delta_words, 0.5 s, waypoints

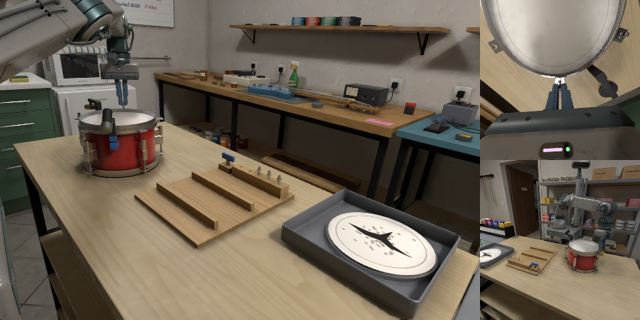R -378 207 988, -1 100 5, -97 0 -24, 5. Base. Camera 381, 2 37 93, 100 -6 0

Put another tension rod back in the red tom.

R down 15 tipaway 0 close 5 B500500500
